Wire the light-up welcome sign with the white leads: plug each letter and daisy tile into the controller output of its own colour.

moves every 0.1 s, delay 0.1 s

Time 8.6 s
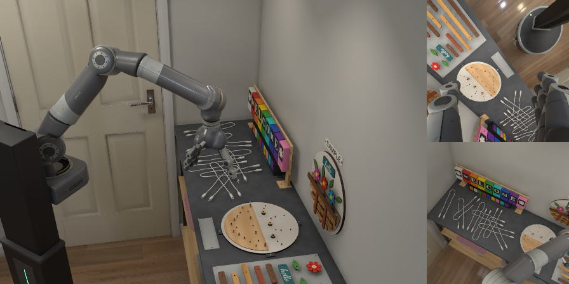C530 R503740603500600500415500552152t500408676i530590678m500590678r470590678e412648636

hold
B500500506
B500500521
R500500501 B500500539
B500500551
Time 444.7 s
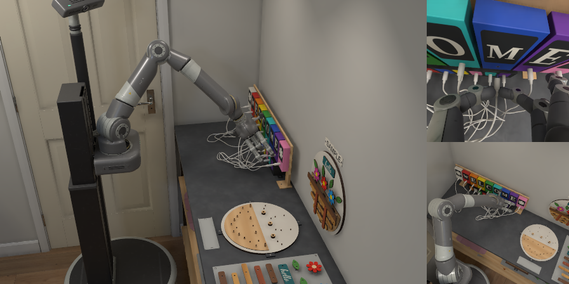C530 R562795731556583500515490402004t500484658i530608669m500511661r470608669e444681752

Ri500514489r500513490
Ri500509492r500510492
Rr500506496
hold
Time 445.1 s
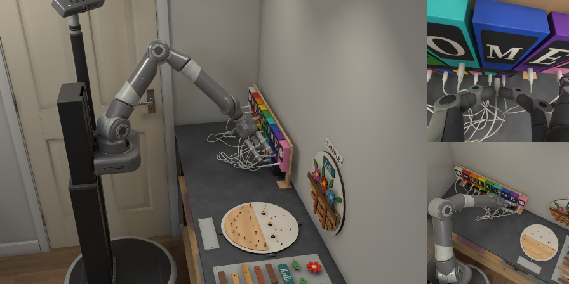C530 R562795731556583500515490402004t500484658i530624658m500511661r470624658e444681752

hold
R507499501
R512498502
R511499501
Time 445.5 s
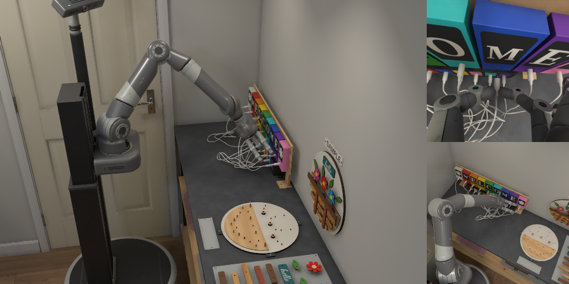C530 R563794732556583500515490402004t500484658i530626656m500511661r470625656e445682752

R508500500
R506499500
R504500501
R504499501
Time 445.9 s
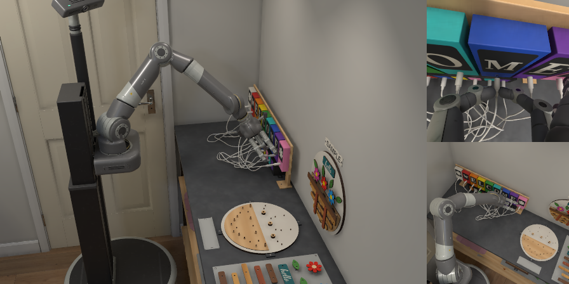C530 R567794732556583500515490402004t500484658i530626655m500511661r470625656e447685753

R504499501
R503500502
hold
hold
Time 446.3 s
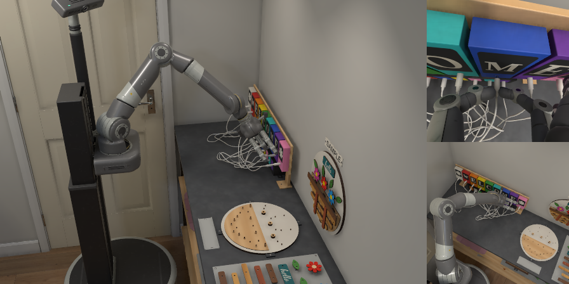C530 R567794732556583500515490402004t500484658i530626655m500511661r470625656e447685753

hold
R503500501
R504500501
hold
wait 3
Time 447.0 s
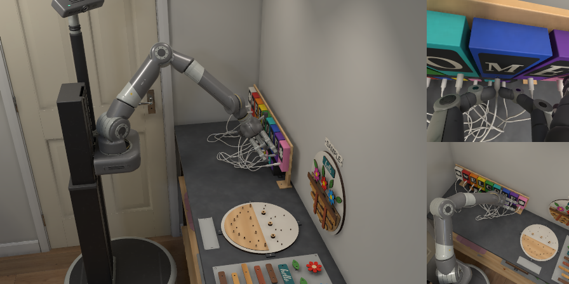C530 R567794732556583500515490402004t500484658i530626655m500511661r470625656e447685754

R504500501
hold
hold
R500500500t500506496m500491495
R499499500t500501500m500499500
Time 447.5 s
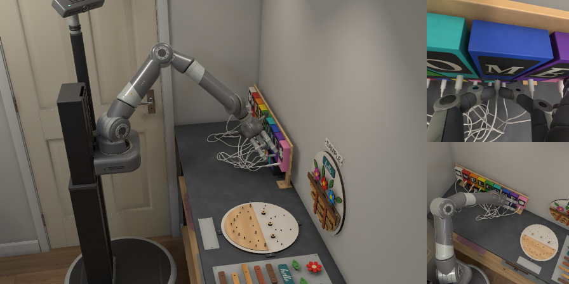C530 R568794732556583500515490402004t500484658i530626655m500511661r470625656e448686754

R499500499t500498500m500501500
R499500499500500499500t500497500m500503500
R500502500501500496500t500495500m500505500
R500505500502500493500t500492500i500499501m500510500
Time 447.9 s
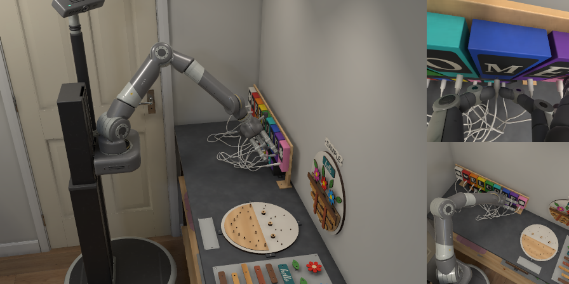C530 R568794732557582500515490402007t500482658i530626655m500513661r470625656e447685753

R500505499502501493500t500495500m500508499
R500503499502501495500i500499501
R499502500501500497500r500499501e502494486
R499502500501500497500e500498496
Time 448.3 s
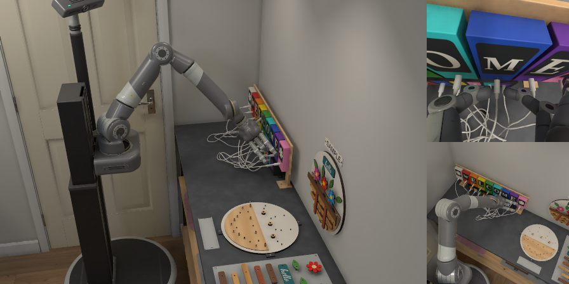C530 R568796732564577501513491401021t500477658i530625656m500521660r470625656e449680743

R499502501501500496500e500500500
R500501500i500500501
hold
Rt500501500
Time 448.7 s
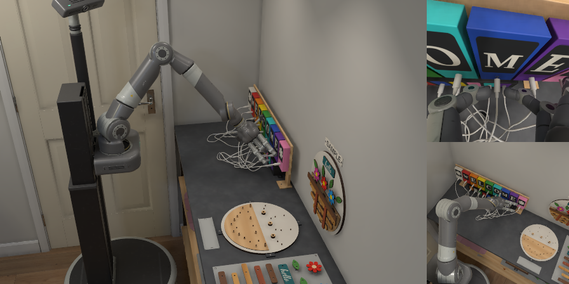C530 R568797732567574502512491401022t500476658i530625656m500521660r470625657e449680742

R500500500
Rt500504500m500496500
Rt500505500m500495500
Rm500495500
Rt500504500m500494500
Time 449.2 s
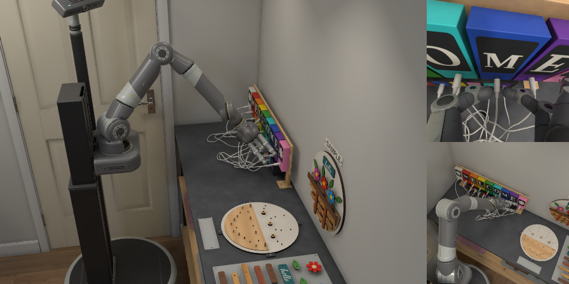C530 R568797732567574502512491401015t500480658i530625657m500518660r470625657e449680742

Rt500503500m500495500
Rt500504500m500494500
Rt500501498i500499501m500495497
Rt500508494i500495504m500484490r500497503
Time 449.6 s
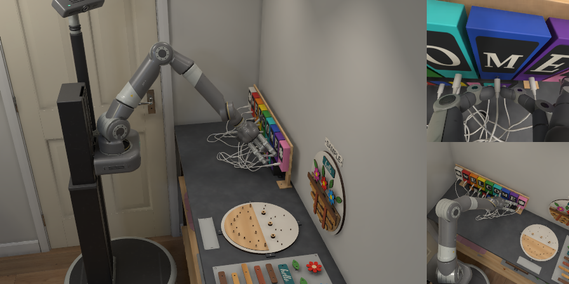C530 R568797732567574502512491401008t500482659i530625657m500514661r470625657e449680742

Rt500515489i500493506m500475481r500493506
Rt500518488i500493506m500473480r500492506
Rt500519489i500492506m500472481r500492506
Ri500492506r500492506
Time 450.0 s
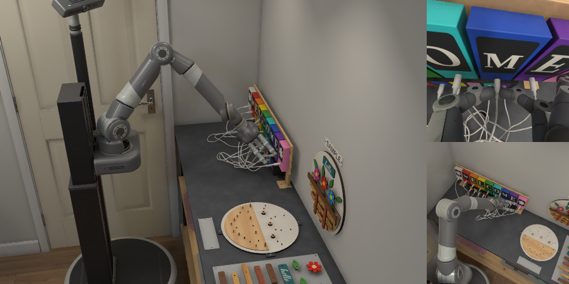C530 R568797732567574502512491401005t500483657i530617664m500512659r470616664e449680742

R500500500i500492506r500492505
R500500499i500492505m500472480r500492505
Rt500518488i500492505r500492505
Ri500506495r500507495
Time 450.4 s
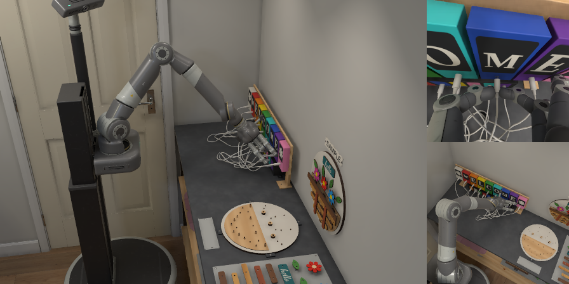C530 R568797732567574502512491401004t500484658i530611668m500511660r470608670e449680743

Ri500515488r500517488
Ri500516487
Rr500512490
hold
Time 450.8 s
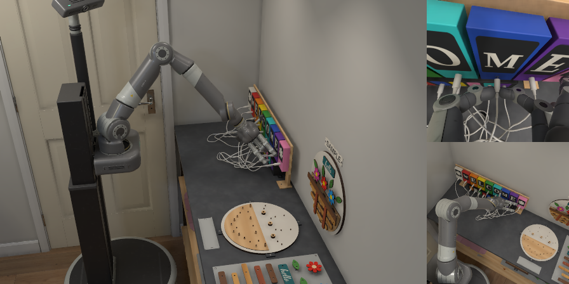C530 R568797732567574502512491401004t500484658i530624657m500511660r470622659e449680743

Ri500501499
Ri500499501r500504496
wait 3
R501499500
R502499500
R505498500
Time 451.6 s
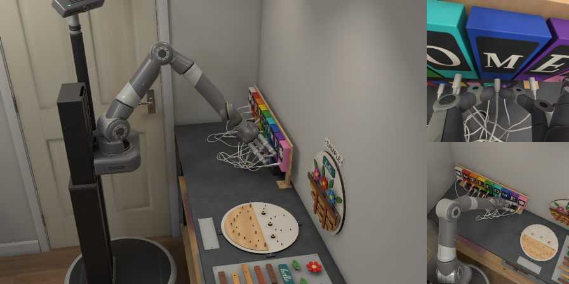C530 R568797732567574502513491401004t500484657i530625656m500511660r470624658e449680742

R508498501
R511497502
R513496502
R512497501
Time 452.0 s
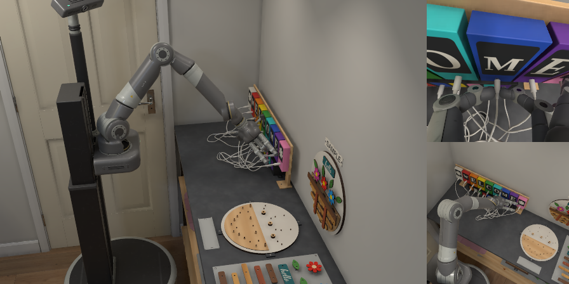C530 R570796733567574502513491401005t500484657i530626656m500512659r470624658e450679738

R508499501
R507499501i500497503
R506499500i500494506
hold
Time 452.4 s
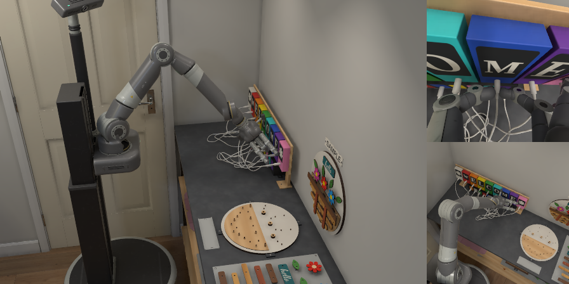C530 R570796733567574502512491401005t500484657i530625656m500512659r470624658e450679739

Ri500494505
hold
hold
R504499500t500510494m500484491r500502498
R502499500t500500501i500501500m500499500r500501500
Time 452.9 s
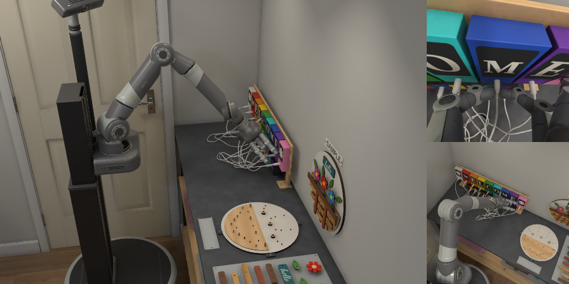C530 R570796733567574501512491401005t500483657i530623658m500512660r470624658e450679740

R501499500t500499500i500501500m500501500
R501499500t500497500m500502500
R494495499t500496499m500503499r500501500
R486489498t500493500m500508500
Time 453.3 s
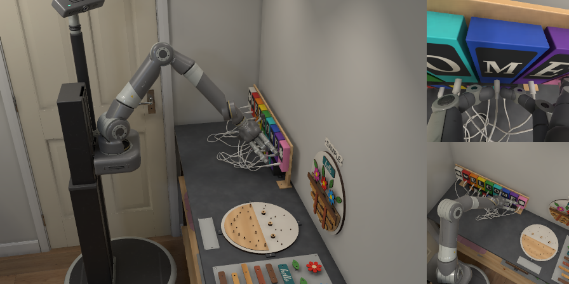C530 R569795732567574501512491401009t500481658i530624658m500514660r470624657e449679740

R479485497t500495500i500501499
R475484497t500498500
R471483500m500502500
R469483503500500501500e473478476
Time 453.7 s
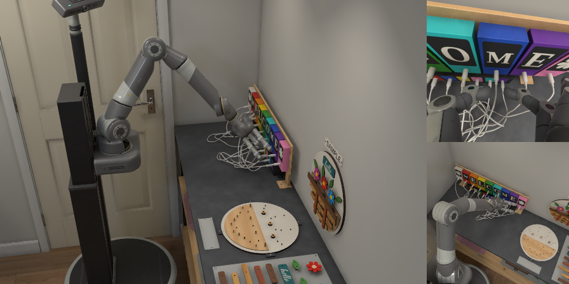C530 R560788731567574502512491401021t500476657i530624657m500521660r470624657e441673738

R476488506e484480465
R486492507501500501500e492487464
R490494509e495491469
R490493509501499501500e494493478
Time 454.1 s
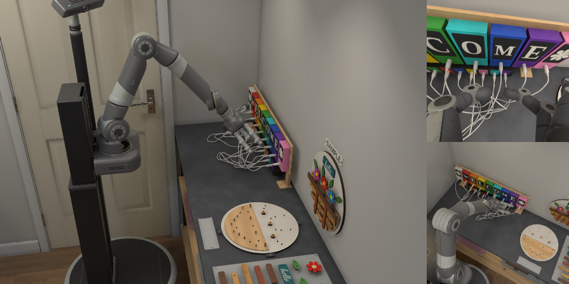C530 R550782735567574502512492401021t500477657i530624657m500521660r470624657e432664723

R488494508
R488494511500500502500
R485488524501500503500
R479483536502499503500
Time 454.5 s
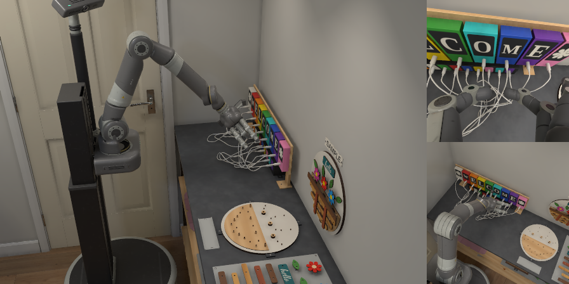C530 R546779740565576503513493401021t500477657i530624657m500521660r470624657e429662719

R476481544502499504500
R475481548503499505500
R476480548503498505500
R478480546502498504500
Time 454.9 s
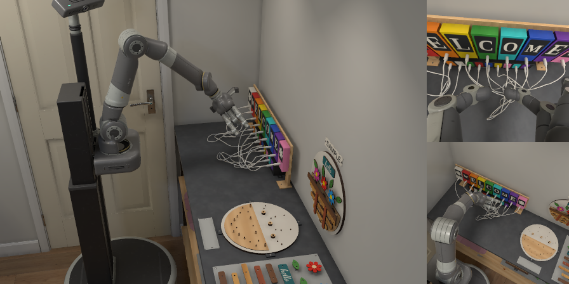C530 R534769762560580508515498401021t500477657i530624657m500521660r470624657e421659716

R485488530
R496496511501500501500
hold
hold
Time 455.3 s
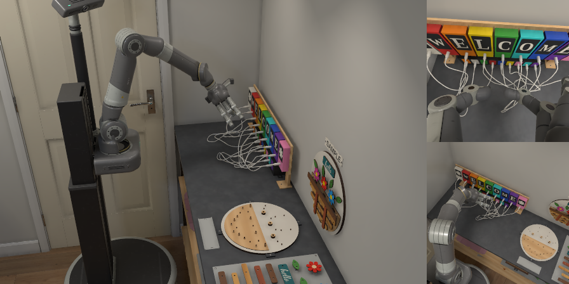C530 R530766770558581509515500401021t500477657i530624657m500521660r470624657e419659717

R499500501
hold
hold
R501500499
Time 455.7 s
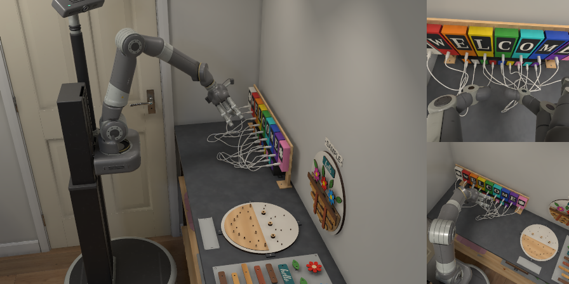C530 R530766770558581509515500401021t500477657i530624657m500521660r470624657e420659717

hold
hold
hold
R500500499
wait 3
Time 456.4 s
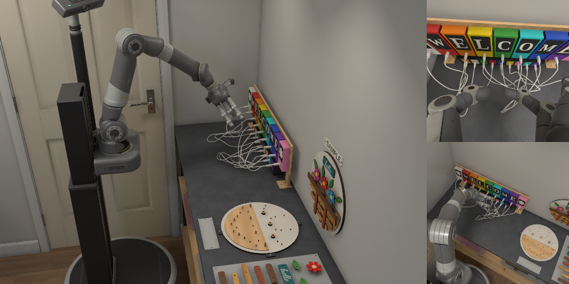C530 R530766770558581509516500401021t500477657i530624657m500521660r470624657e420659717

hold
hold
hold
hold
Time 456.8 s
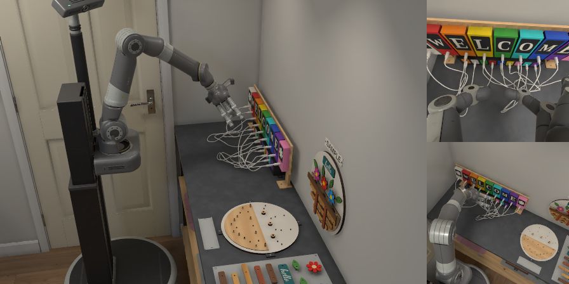C530 R530766770558581509516500401021t500477657i530624657m500521660r470624657e420659717

hold
hold
hold
hold
R500500501
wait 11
R500500499
done
